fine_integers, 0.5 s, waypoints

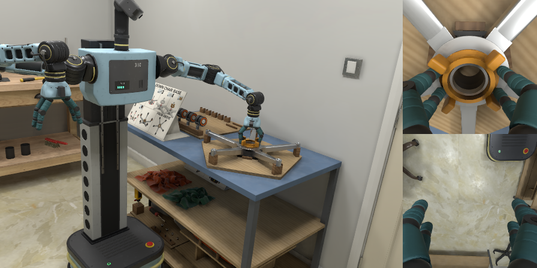R 323 -400 1060, 0 0 -100, 0 100 0, 112, tips 19 -66 131, 19 66 131, -19 66 131, -19 -66 131. L 413 524 843, 0 1 -100, -84 -54 0, 73, tips 18 45 132, 19 -44 131, -19 -44 131, -19 44 131. Base. Camera 1395 -821 1398, -67 68 -31, 69 72 7
32339,-40038,105957,4,-31396,5,11170,1857,-6586,13115,1857,6571,13121,-1857,6571,13121,-1857,-6572,13120,41253,52363,84303,-27529,15017,80,7273,1786,4474,13190,1857,-4419,13103,-1857,-4438,13129,-1857,4368,13107,0,0,0

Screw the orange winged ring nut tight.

32358,-40053,105946,5,-31404,5,11170,1857,-6583,13117,1857,6567,13123,-1857,6567,13123,-1857,-6567,13123,41290,52344,84229,-25633,18063,75,4821,1879,3739,13108,1857,-2866,13024,-1857,-3157,13039,-1857,2995,13022,-1,4,-1
